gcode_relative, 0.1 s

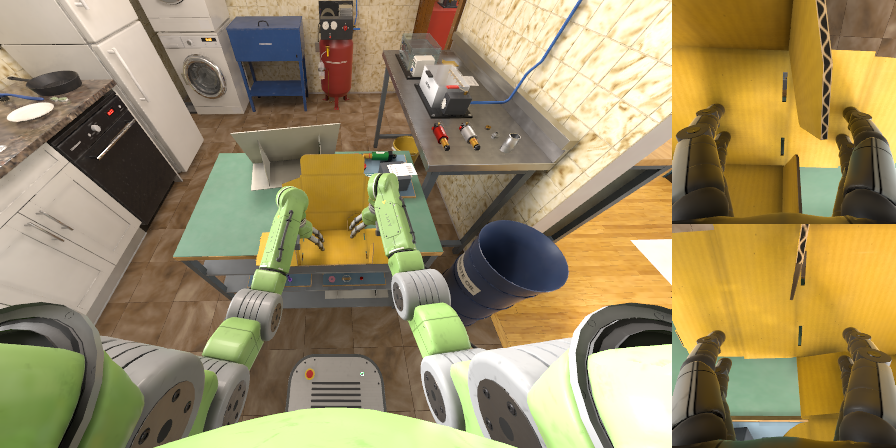R 578 -135 848, 7 1 -100, -4 100 0, 126, tips 18 -74 147, 18 74 147, -18 75 147, -18 -74 147. L 531 126 825, 1 0 -100, -4 100 0, 126, tips 18 74 147, 18 -74 146, -18 -74 147, -18 74 147. Base. Head 0 54. Camera 99 -1 1559, 58 0 -81, 0 -100 0

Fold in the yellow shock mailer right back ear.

T1 G91 G1 X-9.0 Y-11.5 Z-3.1 A0.0 B1.7 C0.0 S126.1
T2 G91 G1 X0.0 Y0.0 Z0.0 A0.0 B0.0 C0.0 S117.5
T2 M100 (index) 0.0 1.0 1.0
